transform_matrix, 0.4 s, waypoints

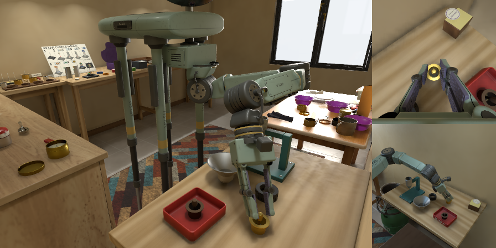R 673 -398 59, 42 -38 -82, -67 -74 0, 27. Camera 814 -797 417, -60 70 -38, 76 65 -2
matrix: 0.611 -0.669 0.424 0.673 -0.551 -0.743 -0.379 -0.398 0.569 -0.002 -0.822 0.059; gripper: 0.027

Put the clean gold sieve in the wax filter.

matrix: 0.612 -0.668 0.423 0.673 -0.547 -0.744 -0.384 -0.398 0.572 0.004 -0.820 0.055; gripper: 0.000
